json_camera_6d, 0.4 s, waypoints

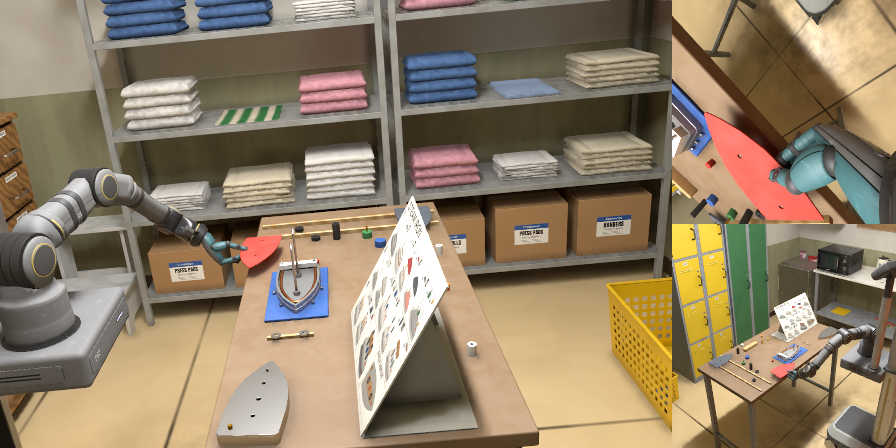R -248 74 1801, 100 -10 -1, 9 93 36, 0, tips 13 33 104, 18 42 105, 4 42 105. Base. Camera 728, -9 -93 -36
{"arm": {"position": [-0.248, 0.074, 1.801], "rotation": [0.027, 0.358, -0.933, 0.094, 0.928, 0.359], "gripper": 0.000, "thumb": [0.013, 0.033, 0.104], "index": [0.018, 0.042, 0.105], "middle": [0.004, 0.042, 0.105]}, "base": [0.000, 0.000, 0.000]}

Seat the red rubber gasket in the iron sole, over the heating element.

{"arm": {"position": [-0.189, -0.016, 1.681], "rotation": [0.081, 0.353, -0.932, 0.095, 0.928, 0.360], "gripper": 0.000, "thumb": [0.016, 0.062, 0.088], "index": [0.016, 0.024, 0.094], "middle": [0.004, 0.031, 0.099]}, "base": [0.000, 0.000, 0.000]}
